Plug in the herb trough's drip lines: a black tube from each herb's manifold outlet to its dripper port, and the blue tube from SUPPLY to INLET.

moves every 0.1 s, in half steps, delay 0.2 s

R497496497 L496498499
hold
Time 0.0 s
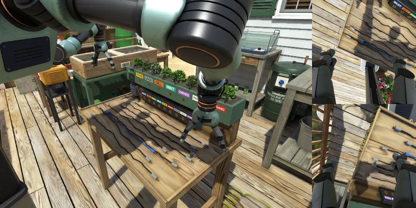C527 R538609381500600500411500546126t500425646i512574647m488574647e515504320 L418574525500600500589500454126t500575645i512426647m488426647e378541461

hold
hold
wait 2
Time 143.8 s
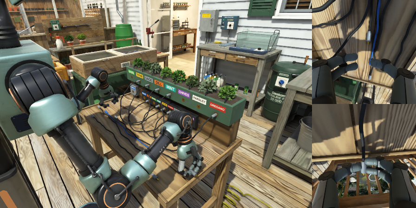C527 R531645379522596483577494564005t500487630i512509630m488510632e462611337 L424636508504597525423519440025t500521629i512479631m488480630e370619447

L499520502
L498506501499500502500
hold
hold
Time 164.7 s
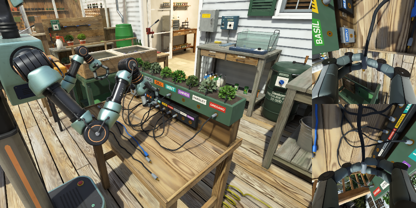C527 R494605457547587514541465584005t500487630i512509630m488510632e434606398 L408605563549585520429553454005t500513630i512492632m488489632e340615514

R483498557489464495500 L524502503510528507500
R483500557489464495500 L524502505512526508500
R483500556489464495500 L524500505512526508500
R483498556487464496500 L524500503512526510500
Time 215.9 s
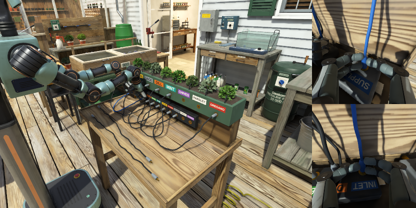C527 R471643547516596524435492576009t500485629i512510630m488511630e406597476 L448642575548585479445548568005t500513632i512492633m488489632e353595544

Rt500496500i500503500m500502500
hold
Ri500499500
R497498495
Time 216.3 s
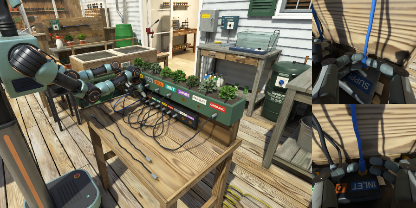C527 R471643547516596524435492576022t500480629i512520630m488519631e406597476 L448642575548585479445548568005t500513632i512492633m488489632e353595544

R495500490
R493500489
Rt500499501
R497498497t500500501
hold
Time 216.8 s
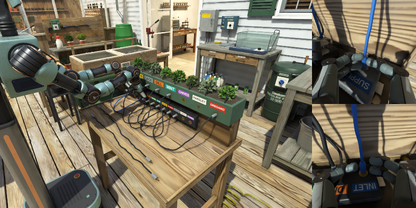C527 R470643546516596524435492576023t500479629i512519630m488519631e405598475 L448642575548585479445548568005t500513632i512492633m488489632e353596544

Rt500501500
Rt500501500
Rt500505500i500496500m500496500
Rt500505500i500495500m500495500
Rt500505499i500495500m500495500
Rt500504499i500495500m500495500
Rt500499499i500495500m500495500
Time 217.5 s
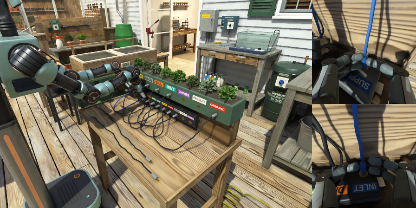C527 R470643546516596524435492576015t500483630i512515630m488515631e405598475 L448642575548585479445548568005t500513632i512492633m488489632e353596544

Rt500498500i500495500m500495500
Ri500495500m500498500
Ri500495500m500501500
Ri500495500
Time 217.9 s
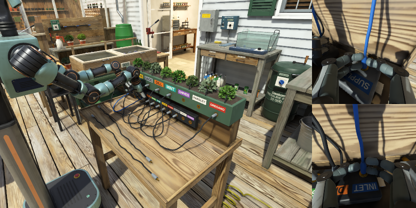C527 R470643546516596524435492576011t500483629i512511631m488511631e405598475 L448642575548585479445548568005t500513632i512492633m488489632e353596544

Ri500498500
Rt500510495i500494496m500492496
Rt500517490i500489492m500486492
Rt500520488i500486490m500484491
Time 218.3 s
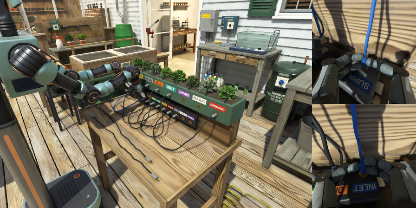C527 R470643546516596524435492576010t500482630i512507631m488511631e405598475 L448642575548585479445548568005t500513632i512492633m488489632e353596544

Rt500518489
Ri500486491
Rt500520487i500484490m500483490
Rt500519487i500485490
Rt500521485i500483489m500481489
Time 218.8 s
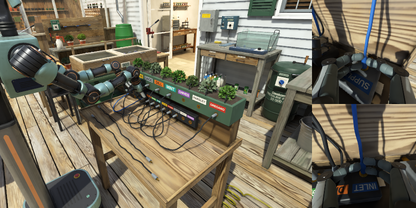C527 R470643546516596524435492576006t500485629i512506630m488510630e405598475 L448642575548585479445548568005t500513632i512492633m488489632e353596544

Rt500523482i500481486m500479487
Rt500524481i500480485m500478486
Rt500525481
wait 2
R505500504499498502500 Lt500476480i500519485m500522485
R512500508499496502500 Lt500487490i500508492m500510492
R521498515502494501500 Lt500502496i500494497m500496497
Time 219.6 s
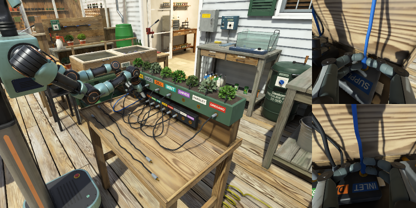C527 R470643546516596524435492576005t500486630i512506631m488510631e405598475 L448642575548585479445548568005t500513632i512492633m488490632e353595544

R526496516502494501500 Lt500508498i500488498m500490498
R528496517 Lt500510499i500487499m500489499
R528496519 Li500491501m500492501
R529496521501506498500 Lt500503500i500497500
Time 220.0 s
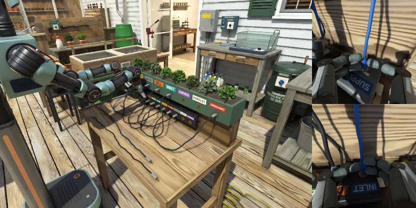C527 R470643546514596524433491574005t500486630i512506631m488510630e408595476 L447642573548585479445548569019t500519629i512483630m488483630e353595544

R529494523501514498500 Lm500500501
R527494523 Lt500499500
R517498511 Lm500501500
R508498502502496499500
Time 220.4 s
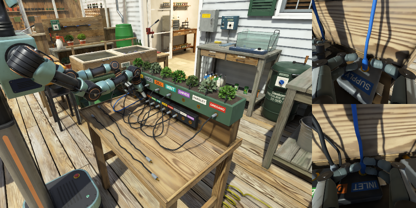C527 R471643547515596523438491578005t500486629i512506631m488510631e408594477 L447642573548585479445548569025t500522629i512480630m488479631e353595544

R498498493502492499500
R496498493
hold
hold
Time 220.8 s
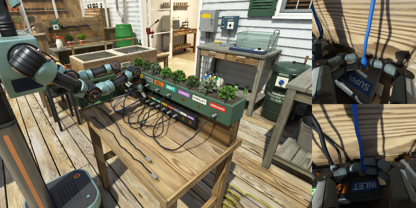C527 R471643547516596525436491576005t500486630i512506631m488509631e407596476 L448643575547585478445548568024t500521629i512480630m488480631e353595544

hold
hold
hold
hold
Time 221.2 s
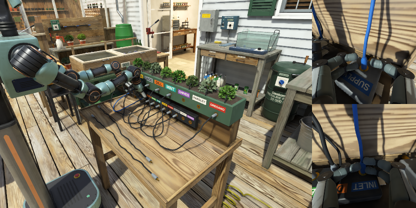C527 R471643547516596525435491576005t500486630i512506631m488509631e406597476 L448642574548585479445548568024t500521629i512480630m488480631e352596544

L497496495
hold
hold
hold
R497500497t500523482i500481487m500480487
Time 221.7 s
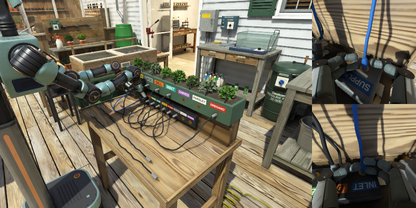C527 R471643547516596525435491576005t500486630i512506631m488509631e406597475 L448642574548585479445548568024t500521629i512480630m488480631e352596544

R498500499t500513490i500493493m500491493
Rt500500498i500507499m500504498
Rt500495500i500512500m500509500
Rt500494500i500512500m500510500
Rt500493501
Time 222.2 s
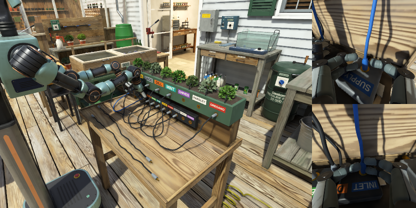C527 R471643546515596524435491576010t500485629i512511630m488512630e406596476 L448642574548585479445548569024t500521629i512480630m488480631e352596544

Ri500503500m500503500
Rt500496501
Rm500499500
R499498496t500498501
R500498494
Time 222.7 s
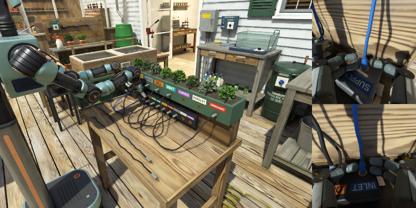C527 R471643547515596524435491576023t500479629i512519630m488519631e406596476 L448642574548585479445548568024t500521629i512480630m488480631e352596544

Rt500499501
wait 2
Rt500505500i500495500m500495500
hold
Rt500505500i500495500m500495500
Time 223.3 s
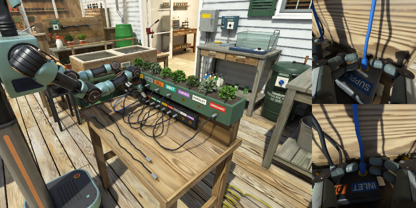C527 R471643547515596524435491576022t500479630i512519630m488518631e406597476 L448642574548585479445548568024t500521629i512480630m488480631e352596544

Rt500504500i500495500m500495500
Ri500495500m500495500
Rt500498500i500495500m500495500
Ri500495500m500500499
